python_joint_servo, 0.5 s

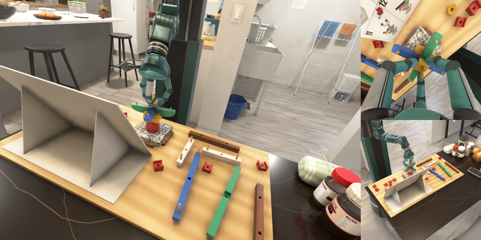R joints -19 -9 110 -9 -61 -169, 385 85 157, 1 -2 -100, -99 -15 -1, 25, tips 0 -17 150, 18 11 152, -21 12 152. Torso joints 831. Base. Camera 888 321 444, -82 -21 -54, -32 94 12
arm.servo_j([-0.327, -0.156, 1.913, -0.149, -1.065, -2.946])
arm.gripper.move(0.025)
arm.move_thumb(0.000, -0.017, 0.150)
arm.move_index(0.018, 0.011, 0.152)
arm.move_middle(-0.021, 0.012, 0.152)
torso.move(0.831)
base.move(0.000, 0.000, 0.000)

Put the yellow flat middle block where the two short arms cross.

arm.servo_j([-0.331, -0.160, 1.877, -0.160, -1.019, -2.934])
arm.gripper.move(0.010)
arm.move_thumb(0.000, -0.014, 0.149)
arm.move_index(0.006, 0.009, 0.147)
arm.move_middle(-0.011, 0.006, 0.148)
